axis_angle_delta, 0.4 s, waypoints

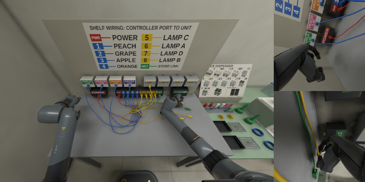R 593 -383 18, -7 -76 -65, 98 -18 11, 0, tips 15 34 108, 25 56 109, 6 44 64, -13 41 57. L 497 402 141, 29 52 -81, -95 25 -18, 16, tips 17 -24 108, 26 -68 109, 6 -44 75, -13 -40 66. Base. Camera 132 -2 621, 71 -2 -70, -3 -100 0

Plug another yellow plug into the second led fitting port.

right position: -0.8 0.0 1.6; thumb: 0.4 1.1 -0.5; index: -0.1 -1.0 -0.6; middle: 0.0 0.0 -0.1; ring: 0.0 0.0 0.0
left position: 0.0 0.0 0.0; thumb: 0.0 0.1 0.0; index: 0.0 0.1 0.0; middle: 0.0 0.0 0.0; ring: 0.0 0.0 0.0
base: 0.0 0.0 0.0
